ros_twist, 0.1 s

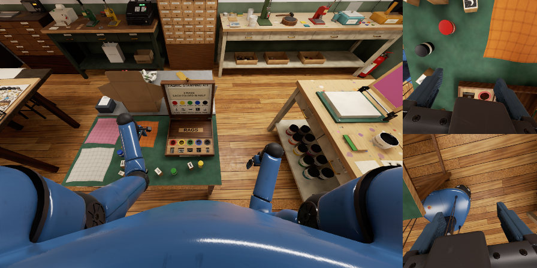R 362 -333 955, 0 0 -100, 0 -100 0, 94. L 517 380 982, -1 0 -100, 100 -9 -1, 94. Base. Head 0 58. Camera 104 -6 1741, 53 0 -85, 0 -100 0

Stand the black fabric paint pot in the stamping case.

right_twist: {linear: {x: 0.000, y: 0.000, z: 0.000}, angular: {x: 0.00, y: 0.00, z: 0.00}}
right_gripper: {position: 0.094}
left_twist: {linear: {x: 0.000, y: 0.000, z: 0.000}, angular: {x: 0.00, y: 0.00, z: 0.00}}
left_gripper: {position: 0.094}
cmd_vel: {linear: {x: 0.000, y: 0.000}, angular: {z: 0.00}}
head: {pan: 0.00, tilt: 0.00}
